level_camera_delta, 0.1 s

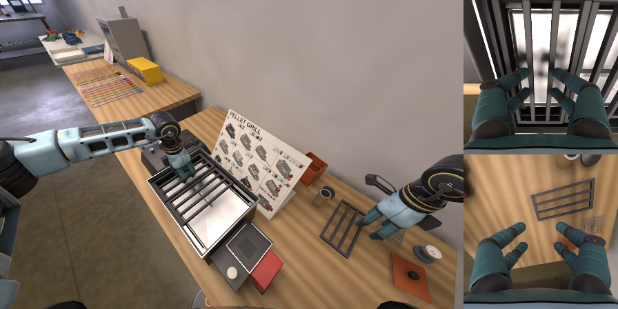R 390 449 158, 0 100 0, 86 0 51, 44, tips 19 -30 131, 19 31 131, -19 31 131, -19 -30 131. L -180 489 356, 2 100 1, 69 -1 -72, 33, tips 19 25 130, 19 -25 131, -19 -24 131, -19 25 131. Base. Head 0 47. Camera 661, 0 73 68, 100 0 0

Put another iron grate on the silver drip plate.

R500500500500500500501t500500500i500500500m500500500r500500500 L501503500499500501485t500480493i500532485m500532485r500468485 B500500500
